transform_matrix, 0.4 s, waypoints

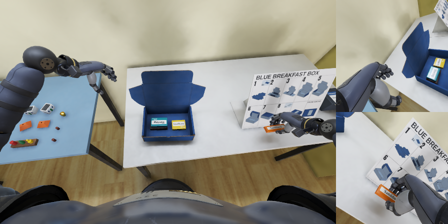R 417 -523 97, 0 0 -100, 99 17 0, 25, tips 15 28 124, 21 68 125, 4 68 125, -12 67 122, -28 65 109. L 522 252 283, -3 -17 -99, -86 50 -6, 63, tips 15 -8 124, 21 -85 125, 4 -87 125, -13 -87 122, -27 -88 109. Base. Head 0 58. Camera 118 0 725, 53 0 -85, 0 -100 0
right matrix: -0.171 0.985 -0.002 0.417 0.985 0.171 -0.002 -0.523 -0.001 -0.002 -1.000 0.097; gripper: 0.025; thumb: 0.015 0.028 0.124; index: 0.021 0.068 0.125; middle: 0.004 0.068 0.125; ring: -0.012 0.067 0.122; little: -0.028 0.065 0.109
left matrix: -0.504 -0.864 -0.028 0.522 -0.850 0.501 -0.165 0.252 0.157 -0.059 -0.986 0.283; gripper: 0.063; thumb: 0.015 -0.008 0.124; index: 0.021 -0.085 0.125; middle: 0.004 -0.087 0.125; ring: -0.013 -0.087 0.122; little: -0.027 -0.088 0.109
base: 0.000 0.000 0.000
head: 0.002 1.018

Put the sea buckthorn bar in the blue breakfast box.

right matrix: -0.139 0.990 -0.004 0.427 0.990 0.139 0.004 -0.412 0.004 -0.003 -1.000 0.108; gripper: 0.010; thumb: 0.015 0.045 0.119; index: 0.021 0.057 0.122; middle: 0.004 0.065 0.124; ring: -0.012 0.065 0.121; little: -0.028 0.066 0.109
left matrix: -0.303 -0.944 -0.131 0.569 -0.805 0.327 -0.495 0.237 0.510 -0.044 -0.859 0.272; gripper: 0.051; thumb: 0.015 -0.015 0.124; index: 0.021 -0.080 0.125; middle: 0.004 -0.083 0.125; ring: -0.013 -0.081 0.122; little: -0.027 -0.082 0.109
